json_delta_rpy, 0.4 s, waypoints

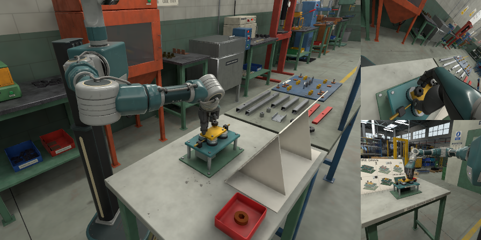R 506 -116 140, -1 0 -100, -7 100 0, 37, tips 15 20 124, 24 72 125, 6 72 125, -10 40 66, -21 39 59. Base. Camera 585 -860 566, -20 86 -46, 98 21 -3

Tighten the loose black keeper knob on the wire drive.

{"arm": {"position": {"x": 0.7, "y": 1.6, "z": -0.9}, "rotation": {"roll": 0.7, "pitch": -0.7, "yaw": 53.3}, "grip": 0.39, "thumb": {"thumb_x": 0.1, "thumb_y": -0.9, "thumb_z": -0.3}, "index": {"index_x": 0.0, "index_y": 0.1, "index_z": 0.0}, "middle": {"middle_x": 0.0, "middle_y": 0.1, "middle_z": 0.0}, "ring": {"ring_x": -0.1, "ring_y": -0.1, "ring_z": -0.7}, "little": {"little_x": -0.4, "little_y": 0.0, "little_z": -0.7}}, "base": {"forward": -0.1, "left": 0.0, "turn_left": 0.0}}
